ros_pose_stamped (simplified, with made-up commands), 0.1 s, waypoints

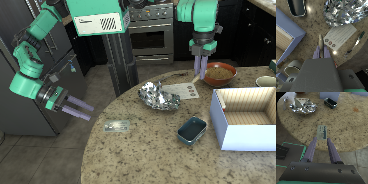R 523 41 80, -7 76 -64, 100 9 0, 36. L 353 450 119, 0 0 -100, -63 -78 0, 12. Camera 938 343 502, -77 -19 -61, -14 98 -13
right_pose: {position: {x: 0.5228, y: 0.0409, z: 0.0801}, orientation: {x: -0.611, y: -0.670, z: -0.284, w: 0.312}}
right_gripper: {position: 0.0355}
left_pose: {position: {x: 0.3528, y: 0.4498, z: 0.1193}, orientation: {x: -0.942, y: 0.335, z: 0.000, w: 0.001}}
left_gripper: {position: 0.0116}

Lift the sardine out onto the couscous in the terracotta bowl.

right_pose: {position: {x: 0.5228, y: 0.0409, z: 0.0801}, orientation: {x: -0.607, y: -0.673, z: -0.285, w: 0.312}}
left_pose: {position: {x: 0.3189, y: 0.4752, z: 0.1193}, orientation: {x: -0.941, y: 0.338, z: -0.002, w: -0.002}}
left_gripper: {position: 0.0107}
